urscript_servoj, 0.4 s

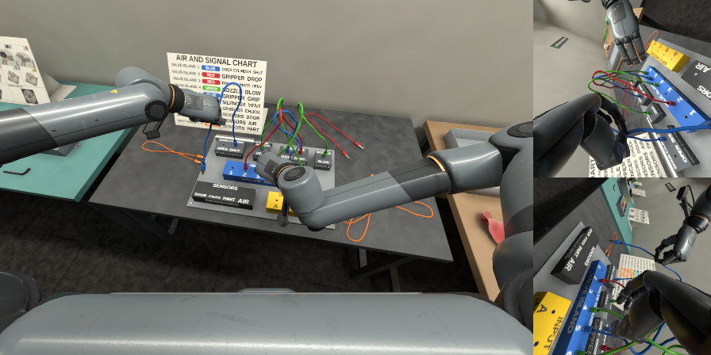R joints 66 54 -103 130 -3 -67 54, 470 -28 204, 53 -29 -79, 54 84 5, 29, tips 17 24 124, 26 69 125, 6 69 125, -15 70 121. L joints 56 77 -64 116 87 -31 -52, 607 162 275, 55 0 -83, -1 100 -1, 0, tips 18 -37 108, 24 -51 110, 6 -45 64, -14 -42 56. Torso joints 774. Base. Head 0 57. Camera 120 -1 715, 54 0 -84, 0 -100 0
servoj([1.1544, 0.9505, -1.7982, 2.2762, -0.0595, -1.1620, 0.9481]) # right
rq_move(177) # right
set_thumb([0.017, 0.024, 0.124]) # right
set_index([0.026, 0.069, 0.125]) # right
set_middle([0.006, 0.069, 0.125]) # right
set_ring([-0.015, 0.070, 0.121]) # right
servoj([0.9726, 1.3409, -1.1228, 2.0237, 1.5186, -0.5421, -0.9032]) # left
rq_move(255) # left
set_thumb([0.018, -0.037, 0.108]) # left
set_index([0.024, -0.051, 0.110]) # left
set_middle([0.006, -0.045, 0.064]) # left
set_ring([-0.014, -0.042, 0.056]) # left
set_torso([0.774])
set_base([0.000, 0.000, 0.0000])
set_head([-0.0006, 0.9994])

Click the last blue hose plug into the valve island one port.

servoj([1.2279, 0.7893, -1.7595, 2.2310, 0.0226, -1.2650, 0.9100]) # right
set_middle([0.006, 0.070, 0.125]) # right
servoj([0.9738, 1.3397, -1.1235, 2.0252, 1.5144, -0.5435, -0.8982]) # left
set_thumb([0.019, -0.044, 0.105]) # left
set_index([0.024, -0.044, 0.105]) # left
set_ring([-0.013, -0.042, 0.056]) # left
set_base([0.000, 0.000, 0.0003])
